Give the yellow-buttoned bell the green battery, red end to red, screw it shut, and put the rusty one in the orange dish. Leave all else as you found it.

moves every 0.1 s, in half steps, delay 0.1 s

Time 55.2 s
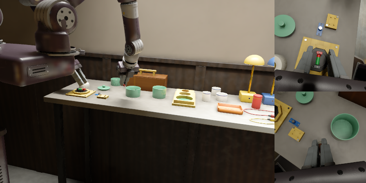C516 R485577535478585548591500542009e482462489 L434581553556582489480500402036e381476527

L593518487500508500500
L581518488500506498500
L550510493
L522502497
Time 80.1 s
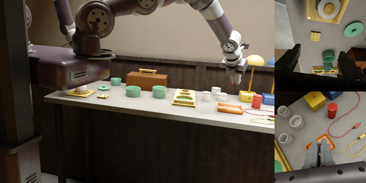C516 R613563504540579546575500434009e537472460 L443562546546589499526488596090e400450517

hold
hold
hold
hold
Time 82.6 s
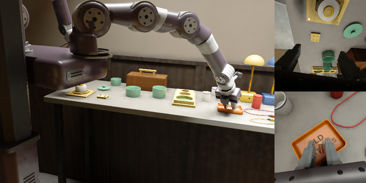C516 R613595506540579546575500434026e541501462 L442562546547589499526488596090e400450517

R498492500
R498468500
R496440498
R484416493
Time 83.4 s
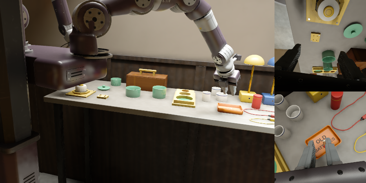C516 R606573503541579546575499434026e537480461 L442562546546589499526488596090e400450517

R457464478
R475484487
hold
R496498498
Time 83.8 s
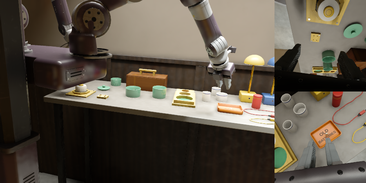C516 R599567500540579546575500434026e532468458 L442562546547589499526488596090e400450517

hold
hold
hold
hold
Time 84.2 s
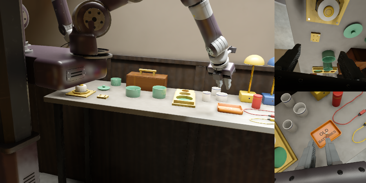C516 R599567500540579546575500434026e532468458 L442562546547589499526488596090e400450517

hold
hold
hold
hold
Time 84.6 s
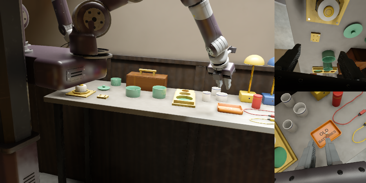C516 R599567500540579546575500434026e532468458 L442562546547589499526488596090e400450517

hold
hold
hold
hold
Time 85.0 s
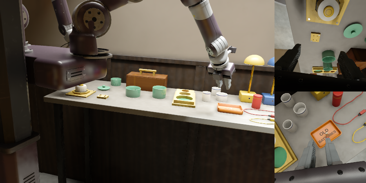C516 R599567500540579546575500434026e532468458 L442562546547589499526488596090e400450517

done
